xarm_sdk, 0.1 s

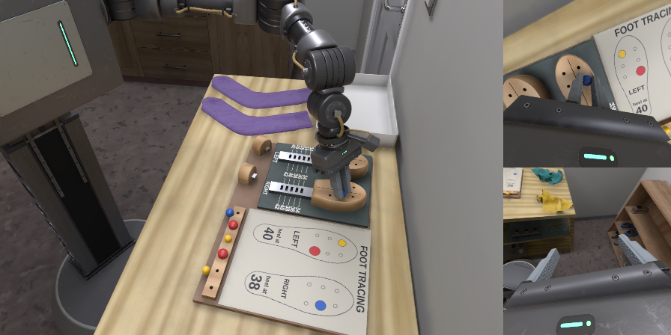R 214 -590 1176, 80 13 -58, 39 -85 34, 110. L 677 341 896, 33 -4 -94, -12 -99 0, 17. Base. Camera 929 -227 1558, -49 52 -70, 75 66 -3
right.set_servo_cartesian([214.0, -589.7, 1176.4, 149.5, -47.6, 48.1])
right.set_gripper_position(850)
left.set_servo_cartesian([677.4, 341.0, 895.9, 179.9, -19.3, -7.1])
left.set_gripper_position(130)
base.move(0.0, 0.0, 0.0)

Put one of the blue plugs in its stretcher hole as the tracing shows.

right.set_servo_cartesian([214.4, -589.6, 1176.4, 149.5, -47.5, 48.1])
left.set_servo_cartesian([677.5, 340.9, 884.8, 179.9, -19.1, -7.1])
left.set_gripper_position(2)
